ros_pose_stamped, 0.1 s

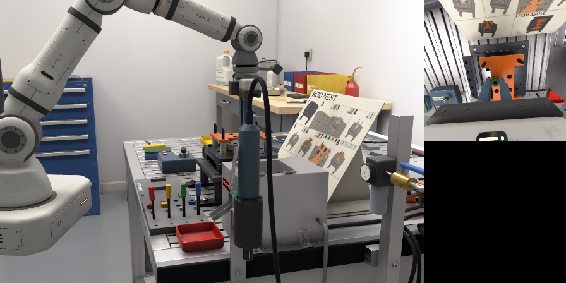R 606 209 990, 0 0 -100, 34 -94 0, 17. Camera 627 -976 1190, -9 97 -21, 100 9 -1
pose: {position: {x: 0.6061, y: 0.2090, z: 0.9900}, orientation: {x: -0.985, y: -0.170, z: -0.002, w: 0.001}}
gripper: {position: 0.0170}

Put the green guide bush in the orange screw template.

pose: {position: {x: 0.6063, y: 0.2090, z: 0.9847}, orientation: {x: -0.985, y: -0.170, z: -0.002, w: 0.001}}
gripper: {position: 0.0000}
